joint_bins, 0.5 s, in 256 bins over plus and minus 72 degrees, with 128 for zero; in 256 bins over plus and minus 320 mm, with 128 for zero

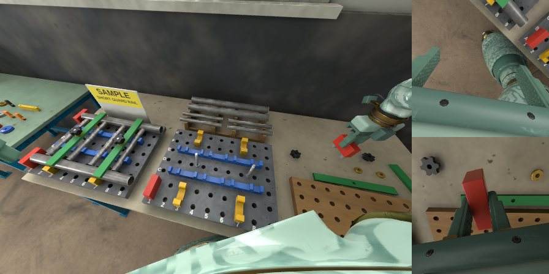R joints 76 106 -82 104 119 -92 39, 292 -592 126, 0 -1 -100, -23 -97 1, 24. L joints 169 66 -141 123 -98 114 -172, 348 332 327, 0 -1 -100, 0 -100 1, 110. Torso joints 337. Base. Head -15 51. Camera 141 -20 526, 61 -16 -77, -26 -97 0

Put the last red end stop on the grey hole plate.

121 104 143 150 124 116 185 0 128 128 128 128 128 128 128 255 128 128 128 128 128 128
